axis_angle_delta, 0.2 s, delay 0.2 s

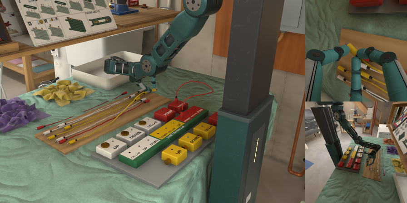R 449 -216 889, -28 -53 -80, 38 70 -60, 12, tips 0 -23 152, 9 5 149, -8 5 150. Base. Camera -490 1075 1549, 53 -74 -42, -81 -59 2

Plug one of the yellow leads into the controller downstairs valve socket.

position: -0.1 0.3 0.5; rotation: -0.33 -0.94 -0.09 7.5; gripper: 0.0; index: -1.3 -0.7 -0.9; middle: 1.3 -0.7 -0.9
